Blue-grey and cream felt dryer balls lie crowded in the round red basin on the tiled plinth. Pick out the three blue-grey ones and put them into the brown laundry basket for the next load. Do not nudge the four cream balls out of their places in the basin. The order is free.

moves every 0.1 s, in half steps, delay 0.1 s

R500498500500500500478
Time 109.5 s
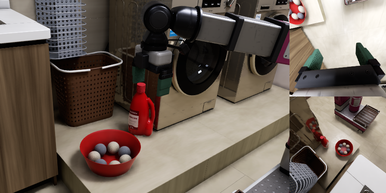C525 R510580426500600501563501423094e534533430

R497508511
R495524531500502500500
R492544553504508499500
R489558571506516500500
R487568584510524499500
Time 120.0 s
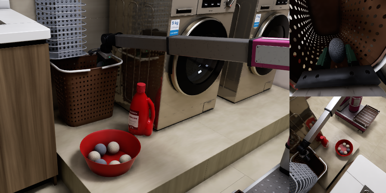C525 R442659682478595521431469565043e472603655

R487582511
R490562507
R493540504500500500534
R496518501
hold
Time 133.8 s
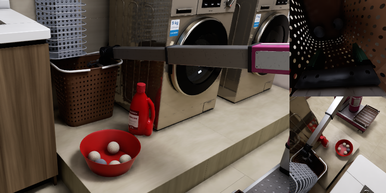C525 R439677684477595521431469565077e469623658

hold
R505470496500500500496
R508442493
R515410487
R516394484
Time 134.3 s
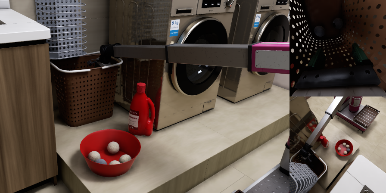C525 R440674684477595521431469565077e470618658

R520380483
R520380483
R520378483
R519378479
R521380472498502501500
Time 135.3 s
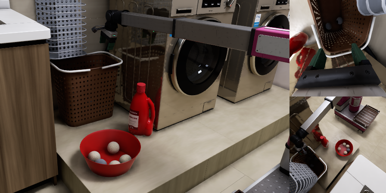C525 R451618668479596516436474573073e481568644

R523490380480524498500
R520510378480524498500
R518528379480524496500
R516538384480524496500
R514546386480524496500
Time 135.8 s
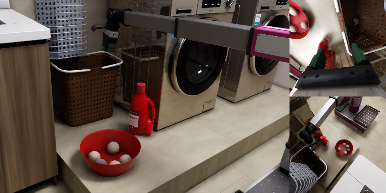C525 R457616639484599504453489588073e485566622

R511550388480524496500
R512556391480524496500
R511560394480524498500
R509562396480524498500
R508566399480526496500
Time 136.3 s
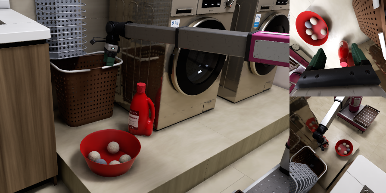C525 R460629614487599491471505595073e487578602

R509570401480526496500
R509572401480524496500
R507572403480524498500
R506574406480524498500
R504576406480524498500
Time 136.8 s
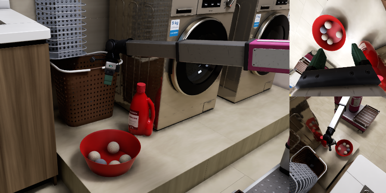C525 R463649587486596476495524597073e490596585

R505580408480524496500
R504580413480524496500
R504582413480524496500
R503582415480524498500
R505584417482524497500
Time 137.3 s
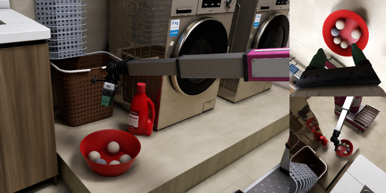C525 R464668566483592464514538591073e493618570

R504588421482524497500
R502588422482524495500
R502592428482520497500
R502594432487516498500
R501590445
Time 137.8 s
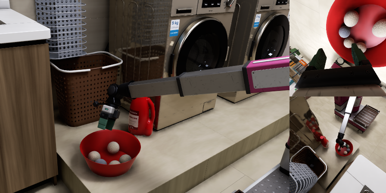C525 R465693544477585453535552578073e497641556

R501580458
R500562475500500500500
R500542487
R501520496
hold
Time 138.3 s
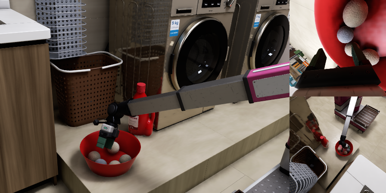C525 R465711534475584451538555575073e498659549

hold
hold
R500498500
hold
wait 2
R499518498
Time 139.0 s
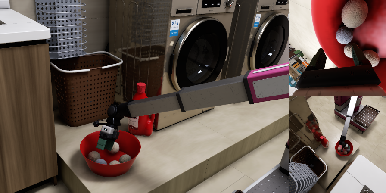C525 R466713534475584451538555575073e498660549

R500540494500502500500
R499558490
R498562486
R495562483
R493554479
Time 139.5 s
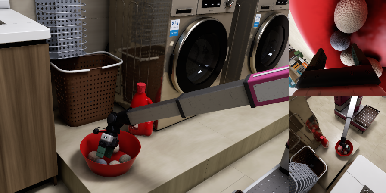C525 R465725532475584451538555574073e497670547

R493542479
R491528484
R493518490
R496510493
hold
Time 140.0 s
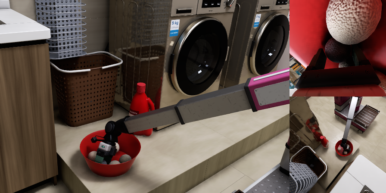C525 R463735528475584452538555574073e495680543

hold
R502498499500500500468
hold
hold
hold
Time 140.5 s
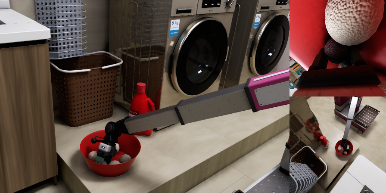C525 R463735528475584451538555574059e495680543

hold
hold
hold
hold
hold
R501472502
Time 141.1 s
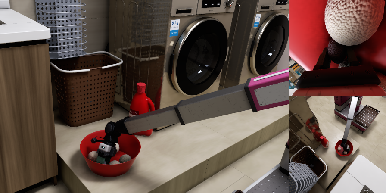C525 R463735528475584451538555574044e495680543

R502444506500500500496
R504412511
R504396520
R505390534504496501500
R502392547509490501500
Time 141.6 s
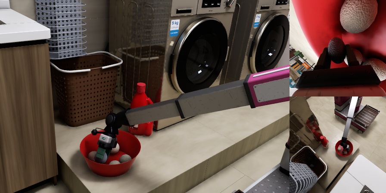C525 R464721530475584451539555574043e496667545

R500398561513484502500
R498402568516480503500
R498406574518476503500
R498408578520476502500
R495412583520476504500
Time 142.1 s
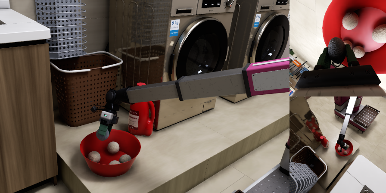C525 R464695546480588458526546585042e495642556

R496414585520476504500
R497418589520476504500
R495420590520476502500
R494422592518476503500
R494424594518476503500
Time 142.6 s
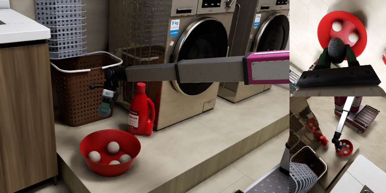C525 R463677565484594468508533594042e491620571

R492424595520476504500
R492428595520476504500
R491430599520478502500
R492434601520478502500
R488434602520476504500
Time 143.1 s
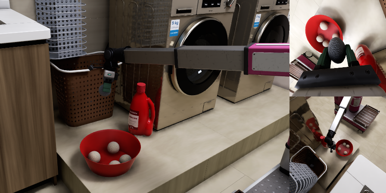C525 R460657592487598482485516598042e488603588

R491438604520476504500
R489440604520476502500
R487444605520476502500
R486446609520476504500
R487448611520476504500
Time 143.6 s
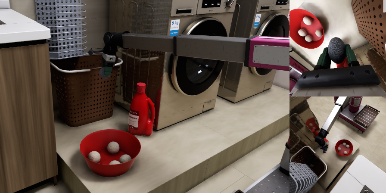C525 R457642619487599496464499593042e484589606

R485456612520476502500
R484462614520478502500
R482470617520478504500
R480480615518476505500
R479496618520476504500
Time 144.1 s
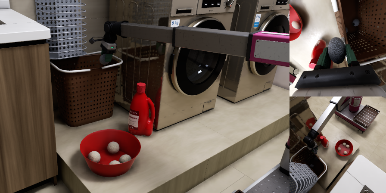C525 R453632648483598509446483583042e481580628

R477514614520476502500
R476538602518480503500
R476560589513484502500
R475584567509490501500
R477596545504494501500
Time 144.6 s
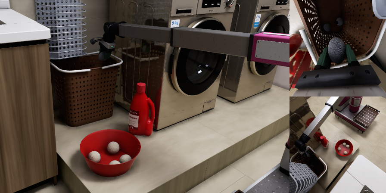C525 R447639675478596519432471568042e477588649

R479608528503498501500
R481606519
R483600514
R485584511
R490564507
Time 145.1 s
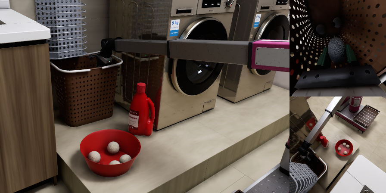C525 R442664683477595521431469565042e471613657

R493540504500500500534
R496518501
hold
hold
hold
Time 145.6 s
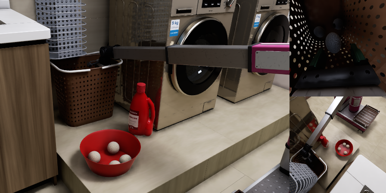C525 R440676684477595521431469565069e469623658

hold
hold
hold
hold
hold
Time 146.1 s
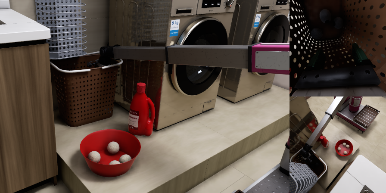C525 R440676684477595521431469565076e469623658

hold
R503474497
R508452493
R513424489
R515410487
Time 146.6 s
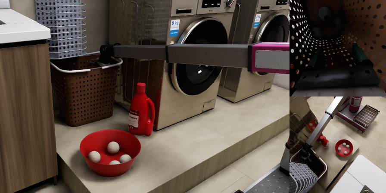C525 R440674684477595521431469565076e470619658

R516394484
R517392482
R519388481
R523392480
R528394476
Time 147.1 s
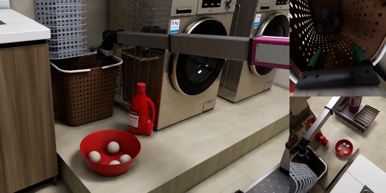C525 R444648680477595521431469565076e475596654

R533398471
R539400465
R546406458
R553412454
R559420448
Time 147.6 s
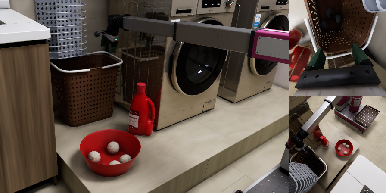C525 R452626674477595521431469565076e484573646

R566432443
R569440440500500500518
R567458441
R561470447
R547482458
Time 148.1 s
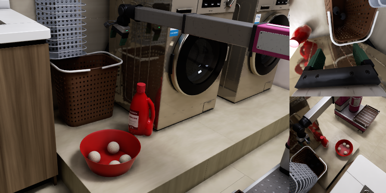C525 R470608659477595521431469565093e500559632

R533490471
R518496484
hold
hold
hold
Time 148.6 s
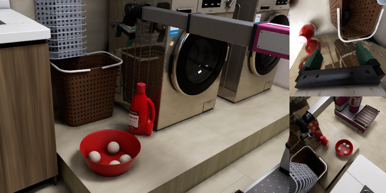C525 R477606653477595521431469565094e507558626

hold
hold
hold
hold
hold
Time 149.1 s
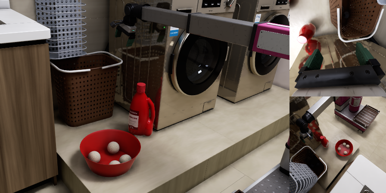C525 R477606653477595521431469565094e507558626

hold
hold
hold
hold
hold
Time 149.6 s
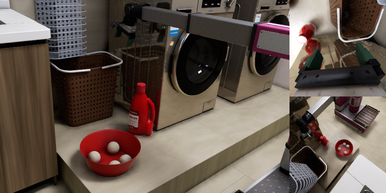C525 R477606653477595521431469565094e507558626

done
